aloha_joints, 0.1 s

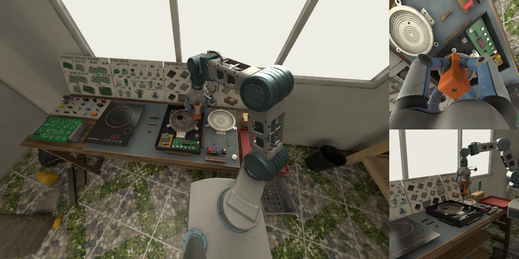R joints 29 -68 20 89 -1 71 -53, 519 180 225, 0 1 -100, -5 100 1, 35, tips 0 -28 156, 28 0 157, 0 26 158, -26 0 157. Torso joints 580. Base. Head 3 55. Camera 12 167 761, 57 3 -82, 5 -100 0
[0.508, -1.194, 0.356, 1.545, -0.020, 1.238, -0.917, 0.22, 0.000, -0.028, 0.156, 0.028, 0.000, 0.157, 0.000, 0.026, 0.158, -0.026, 0.000, 0.157, 0.580, 0.000, 0.000, 0.000, 0.054, 0.961]

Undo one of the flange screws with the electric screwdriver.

[0.512, -1.198, 0.364, 1.557, -0.019, 1.219, -0.918, 0.12, 0.000, 0.000, 0.140, -0.015, 0.000, 0.128, 0.000, -0.017, 0.126, 0.017, 0.000, 0.127, 0.580, 0.000, 0.000, 0.000, 0.053, 0.959]
